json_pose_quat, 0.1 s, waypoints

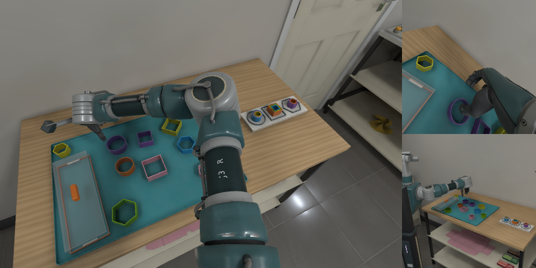R 668 -299 913, 0 -1 -100, 94 -35 0, 54, tips 15 12 125, 24 81 126, 7 81 126, -10 40 66, -22 39 59. Base. Camera 134 -172 1493, 36 -47 -80, -77 -64 3
{"arm": {"position": [0.668, -0.299, 0.913], "rotation": [0.005, 0.821, 0.571, -0.003], "gripper": 0.054, "thumb": [0.015, 0.012, 0.125], "index": [0.024, 0.081, 0.126], "middle": [0.007, 0.081, 0.126], "ring": [-0.010, 0.040, 0.066], "little": [-0.022, 0.039, 0.059]}, "base": [0.000, 0.000, 0.000]}

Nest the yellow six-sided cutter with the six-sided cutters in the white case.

{"arm": {"position": [0.716, -0.237, 0.913], "rotation": [0.007, 0.822, 0.569, -0.001], "gripper": 0.055, "thumb": [0.015, 0.013, 0.125], "index": [0.024, 0.082, 0.126], "little": [-0.021, 0.039, 0.059]}}
